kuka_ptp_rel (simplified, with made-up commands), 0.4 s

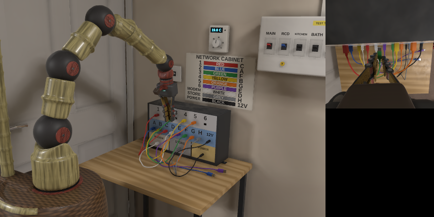R joints 9 15 22 86 1 47 -5, 674 -102 218, 18 -2 -98, -8 -100 0, 13. Torso joints 177. Camera -710 -880 678, 83 49 -25, 51 -86 1

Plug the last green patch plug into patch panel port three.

PTP_REL {A1 -0.22, A2 3.14, A3 -1.49, A4 -3.47, A5 -0.68, A6 4.73, A7 0.13}
GRIP(0.0)
